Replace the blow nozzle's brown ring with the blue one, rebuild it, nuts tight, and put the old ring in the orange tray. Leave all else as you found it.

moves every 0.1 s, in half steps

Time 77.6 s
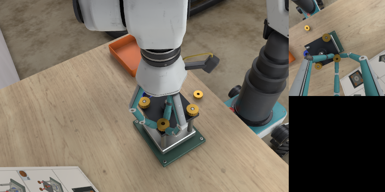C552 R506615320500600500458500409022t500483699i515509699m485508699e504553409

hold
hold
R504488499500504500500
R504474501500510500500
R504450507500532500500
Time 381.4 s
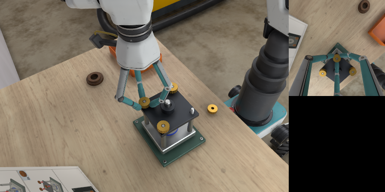C552 R495617337500600500575500566023t500483699i516508699m485509699e494553426

R504498501500548500500t500515496i481493493m517487493
R504498501500548500500t500516495i478492491m519485492
R504498501500548500500m518484492
R504496499500546500500i477495492
R504496499500538500500i476497492m516482492
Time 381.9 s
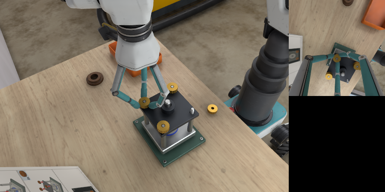C552 R495617337500600500593500537022t500483699i517505699m486511699e494553426

R504496499500528500500
R504496499500520500500
R504496499500518500500i475499492m516481492
R504496499502516500500
R504496499502516500500i474500492m516480492
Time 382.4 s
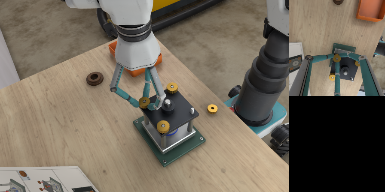C552 R495617337500600500598500522022t500483699i515508699m486510699e495553426

R504498499500516500500i476496492
R504498499500518500500
R504498501500518500500
R502498499500496500500
hold
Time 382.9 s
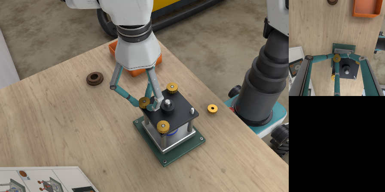C552 R495617337500600500599500513021t500483699i515509699m486509699e495552426

hold
Ri478494492m516481492
hold
Rt500510497i487496495m510489495
R504498499t500502499i498499499m502498499
R504494499501502502500t500499500i500501500m500501500
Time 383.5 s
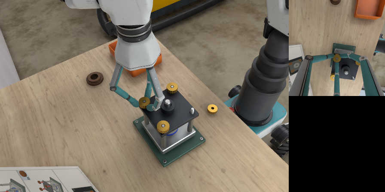C552 R495617337500600500598500518023t500483699i515510699m485509699e495553426

R504488501t500498500i501501500m499501500
R504472501500492502500t500498500i501502500m498501500
R504442501500472500500t500498500m498501500
R514422503500450500500t500495500i505503500m494503500
R535422509500432500500t500495500i505502500
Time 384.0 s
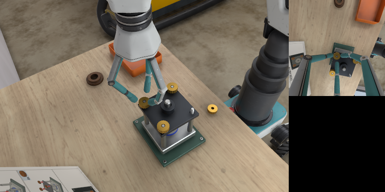C552 R496610337500600500596500529030t500478699i518512699m482511700e496549426

R564442516500420500500
R593474525500410500500
R614506531500402500500t500499500
R626532534500396500500i501500501
R626552534500394500500
